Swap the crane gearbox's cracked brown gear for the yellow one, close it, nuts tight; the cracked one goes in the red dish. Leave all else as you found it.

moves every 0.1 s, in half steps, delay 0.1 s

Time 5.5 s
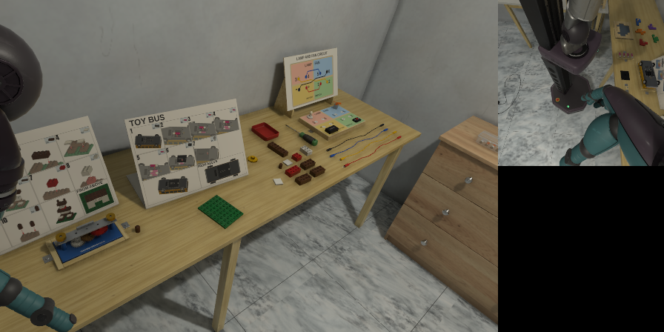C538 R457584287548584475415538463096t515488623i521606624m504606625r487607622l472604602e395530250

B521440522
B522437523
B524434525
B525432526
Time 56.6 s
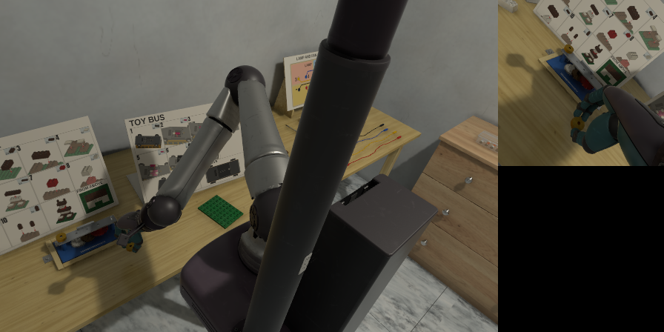C538 R446700403499600499420500559017t515531623i524563625m506563625r490543556l478542551e510589444

R531550461501538498500
R518546479
R511540491
R504526495
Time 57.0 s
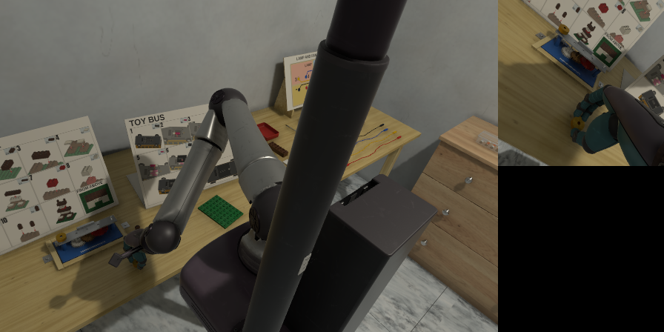C538 R451708397500600499434500575017t515531623i524563625m506563625r490543556l478542551e501605444

hold
hold
hold
hold
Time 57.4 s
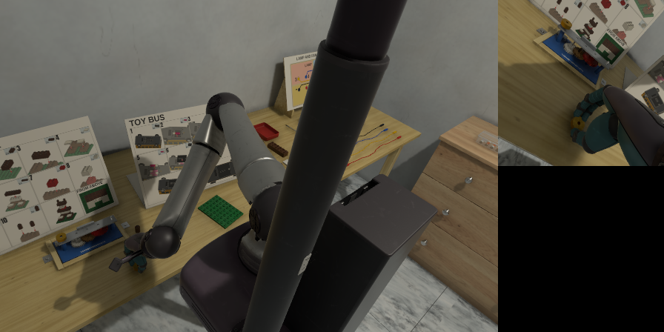C538 R451710397500600500434500575017t515531623i524563625m506563625r490543556l478542551e500608444

R504498498t501514496i499493498m499493497
R504494498500508500500t500505499i500498499m500498499
R504478498500546500500t500499500i500501500m500501500
R500460497500588500500t500497500i500503500m501503500e470552489
R486444498500624500500t500495500i500505500m500505500e452568479
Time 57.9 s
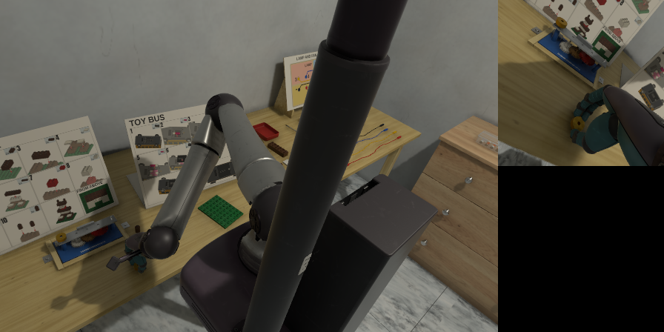C538 R451709397500600499443500582021t515529624i524565625m506565625r490543556l478542551e499608443

R467436501500640497500t500490500i500510500m500510500r500498504l501498502e421524463
R438436507501648496500t500492500i500508500m500508500r500499503l500499503
R411440510501650496500r500498507l501498506
R392444511500652497500r500499504
